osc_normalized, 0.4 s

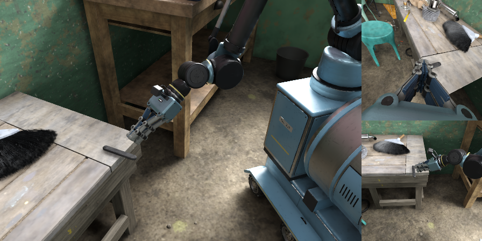R 187 807 633, -23 79 -57, 96 28 0, 0. Camera -454 874 1195, 74 -24 -62, -31 -95 0

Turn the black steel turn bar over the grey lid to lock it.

[0.055, 0.045, -0.165, 0.000, 0.000, 0.000, 1.00]
